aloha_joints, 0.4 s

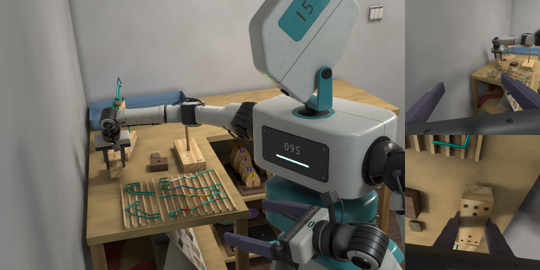R joints -43 77 49 58 -127 82 -102, 182 -864 868, -20 -40 -89, 89 -46 1, 48. L joints 14 21 6 135 -83 82 -24, 350 54 1088, 16 -98 -15, -98 -17 8, 128. Torso joints 336. Base. Camera 953 680 1639, -57 -73 -37, -77 64 -7
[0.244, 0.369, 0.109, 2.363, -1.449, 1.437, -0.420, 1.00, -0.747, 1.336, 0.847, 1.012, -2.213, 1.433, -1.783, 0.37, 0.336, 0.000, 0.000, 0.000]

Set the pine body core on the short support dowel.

[0.244, 0.369, 0.110, 2.363, -1.449, 1.437, -0.421, 1.00, -0.865, 1.069, 1.304, 1.427, -2.441, 1.706, -1.871, 0.29, 0.336, 0.000, 0.000, 0.000]
